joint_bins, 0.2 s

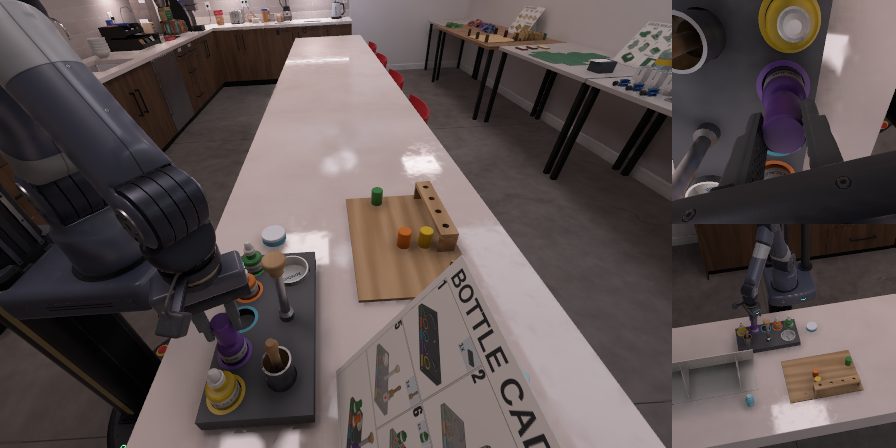R joints 38 27 104 0 48 31, 353 -227 107, -1 0 -100, -93 -37 1, 29. Torso joints 565. Base. Camera 527 -490 508, 2 77 -63, 100 -6 -4

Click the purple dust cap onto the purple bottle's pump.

128 132 129 128 123 128 0 128 128 128 128
